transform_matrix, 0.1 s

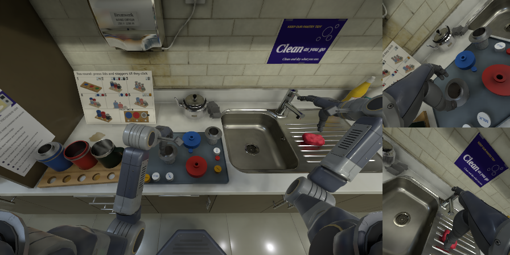R 540 -485 223, 21 0 -98, 98 1 21, 96, tips -12 -11 117, 26 138 102, 4 140 113, -16 134 108, -36 121 88. L 464 106 128, 0 0 -100, -98 17 0, 68, tips 15 -5 125, 24 -88 125, 6 -88 125, -10 -40 66, -21 -39 59. Base. Head 0 49. Camera 112 -2 651, 66 0 -75, 0 -100 0
right matrix: -0.013 0.978 0.208 0.540 1.000 0.013 0.003 -0.485 0.000 0.208 -0.978 0.223; gripper: 0.096; thumb: -0.012 -0.011 0.117; index: 0.026 0.138 0.102; middle: 0.004 0.140 0.113; ring: -0.016 0.134 0.108; little: -0.036 0.121 0.088
left matrix: -0.175 -0.985 0.000 0.464 -0.985 0.175 0.002 0.106 -0.002 0.000 -1.000 0.128; gripper: 0.068; thumb: 0.015 -0.005 0.125; index: 0.024 -0.088 0.125; middle: 0.006 -0.088 0.125; ring: -0.010 -0.040 0.066; little: -0.021 -0.039 0.059
base: 0.000 0.000 0.000
head: 0.000 0.851

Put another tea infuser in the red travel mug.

right matrix: -0.013 0.978 0.208 0.540 1.000 0.013 0.003 -0.484 0.000 0.208 -0.978 0.223; index: 0.025 0.139 0.102; middle: 0.004 0.139 0.114; ring: -0.015 0.133 0.108
left matrix: -0.175 -0.985 0.001 0.464 -0.985 0.175 0.001 0.106 -0.001 0.000 -1.000 0.128; gripper: 0.069; index: 0.024 -0.089 0.125
